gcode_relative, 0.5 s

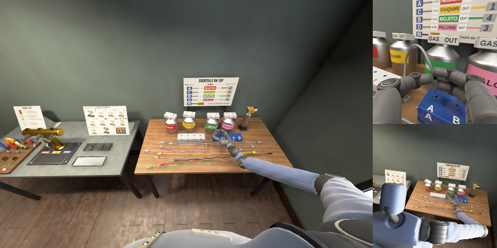R 892 -350 117, 95 31 -8, 31 -95 3, 3, tips 0 -15 158, 15 5 162, -15 15 161. Base. Camera 138 -15 970, 72 -5 -70, -8 -100 0

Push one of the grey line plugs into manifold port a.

G91 G1 X12.8 Y-5.6 Z-11.9 A0.2 B6.3 C-0.1 S0.0
M100 (thumb) 0.0 1.9 -2.0
M100 (index) 0.0 -2.7 -1.6
M100 (middle) 0.0 -1.8 -1.6
